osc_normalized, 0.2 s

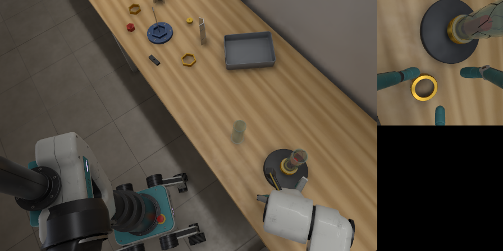R 558 -157 102, 32 12 -94, 86 -45 24, 67, tips 0 -40 200, 34 20 200, -35 20 200. Base. Camera 338 -185 881, 1 40 -92, 96 -28 -11

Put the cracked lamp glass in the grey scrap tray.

[0.001, 0.091, 0.161, 0.315, -0.141, -0.479, 0.23, 0.000, 0.000, 0.000, 0.000, 0.000, 0.000, 0.000, 0.000, 0.000, 0.000, 0.000, 0.000]
